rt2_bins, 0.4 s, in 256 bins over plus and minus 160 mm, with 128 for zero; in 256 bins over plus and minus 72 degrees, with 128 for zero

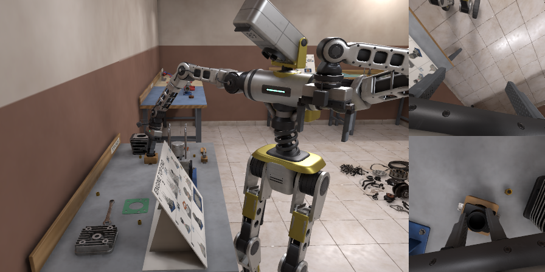R 161 -708 826, 25 -7 -97, -26 -97 0, 33. L 330 269 1183, 0 0 -100, 0 100 0, 110. Base. Camera 1117 573 1431, -70 -64 -32, -68 73 0

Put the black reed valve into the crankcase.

0 129 142 164 128 130 146 255 128 128 128 128 128 128 0 128 128 128
